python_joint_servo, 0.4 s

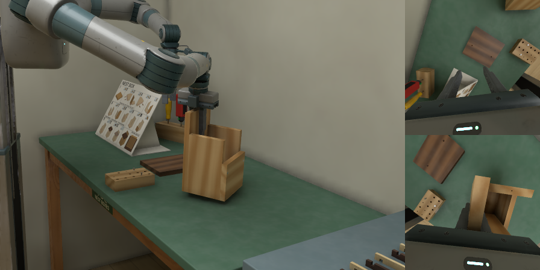R joints 64 34 -81 106 68 -84 15, 563 -112 187, 3 12 -99, 82 -57 -4, 18. L joints 89 50 -105 123 80 -77 46, 496 242 257, 0 0 -100, -48 -88 0, 66. Torso joints 880. Base. Camera 325 -1676 599, 16 96 -25, 99 -15 3
right.servo_j([1.113, 0.587, -1.406, 1.853, 1.186, -1.459, 0.266])
right.gripper.move(0.018)
left.servo_j([1.547, 0.869, -1.835, 2.144, 1.397, -1.345, 0.798])
left.gripper.move(0.066)
torso.move(0.880)
base.move(0.000, 0.000, 0.000)

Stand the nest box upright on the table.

right.servo_j([1.104, 0.578, -1.454, 1.850, 1.140, -1.442, 0.235])
right.gripper.move(0.000)
left.servo_j([1.547, 0.869, -1.835, 2.144, 1.396, -1.344, 0.798])
